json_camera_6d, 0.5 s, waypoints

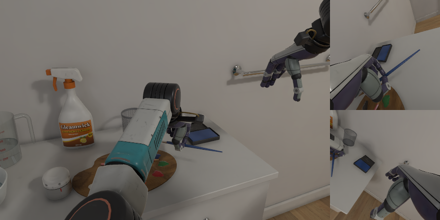R 312 -56 653, 1 92 40, -36 -36 86, 93, tips 15 -10 122, 21 103 119, 4 105 123, -13 105 119, -28 101 98. L 49 112 705, 1 92 40, -37 37 -85, 0, tips 18 -41 103, 19 -59 104, 7 -33 73, -8 -30 66, -17 -31 59. Camera 435, -1 -92 -40
{"right": {"position": [0.312, -0.056, 0.653], "rotation": [-0.932, 0.154, -0.327, -0.361, -0.365, 0.858], "gripper": 0.093, "thumb": [0.015, -0.010, 0.122], "index": [0.021, 0.103, 0.119], "middle": [0.004, 0.105, 0.123], "ring": [-0.013, 0.105, 0.119], "little": [-0.028, 0.101, 0.098]}, "left": {"position": [0.049, 0.112, 0.705], "rotation": [0.930, 0.135, -0.341, -0.366, 0.373, -0.852], "gripper": 0.000, "thumb": [0.018, -0.041, 0.103], "index": [0.019, -0.059, 0.104], "middle": [0.007, -0.033, 0.073], "ring": [-0.008, -0.030, 0.066], "little": [-0.017, -0.031, 0.059]}}

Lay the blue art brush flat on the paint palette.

{"right": {"position": [0.312, -0.056, 0.653], "rotation": [-0.932, 0.155, -0.327, -0.361, -0.366, 0.858], "gripper": 0.093, "thumb": [0.015, -0.010, 0.122], "index": [0.021, 0.103, 0.119], "middle": [0.004, 0.105, 0.123], "ring": [-0.013, 0.105, 0.119], "little": [-0.028, 0.101, 0.098]}, "left": {"position": [-0.046, 0.131, 0.681], "rotation": [0.999, 0.005, -0.040, -0.039, 0.396, -0.917], "gripper": 0.000, "thumb": [0.018, -0.043, 0.101], "index": [0.019, -0.056, 0.102], "middle": [0.007, -0.033, 0.073], "ring": [-0.008, -0.029, 0.065], "little": [-0.016, -0.031, 0.059]}}
